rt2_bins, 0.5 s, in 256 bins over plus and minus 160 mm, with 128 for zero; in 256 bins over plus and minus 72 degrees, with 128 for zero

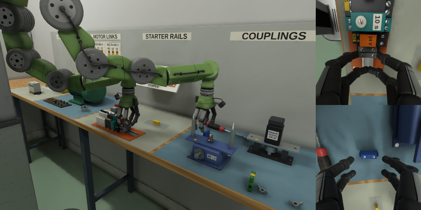R 555 -471 68, 0 0 -100, -99 11 0, 63, tips 19 -40 147, 18 39 147, -18 39 147, -18 -39 147. L 373 -162 53, -1 0 -100, 100 0 -1, 33, tips 19 23 146, 18 -26 146, -18 -5 140, -18 5 140. Base. Camera -258 -831 439, 75 59 -30, 62 -79 1

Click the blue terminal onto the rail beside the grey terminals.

0 128 128 128 128 128 128 128 128 128 128 128 128 128 128 128 128 128 128 128 127 129 115 128 128 128 219 128 128 128 128 128 128 128 128 128 128 128 128 128 128 128
